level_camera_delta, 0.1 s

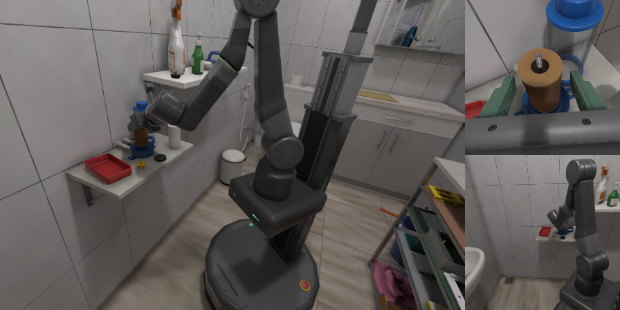R -293 328 740, -58 55 60, 72 0 69, 68. Base. Camera 443, 5 49 87, 99 -11 0

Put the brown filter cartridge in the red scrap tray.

R491501509500500500500
